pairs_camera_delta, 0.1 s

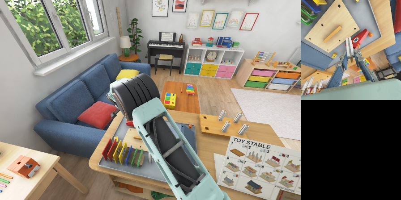R -113 117 843, 24 50 83, -81 -37 46, 23. Base. Camera 810, 0 -77 -63

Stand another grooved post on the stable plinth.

position x=+54 y=-5 z=-2 rotation rx=-0.5 ry=-1.5 rz=-1.3 grip=-9 | base forward=+0 left=+0 turn_left=+0.0
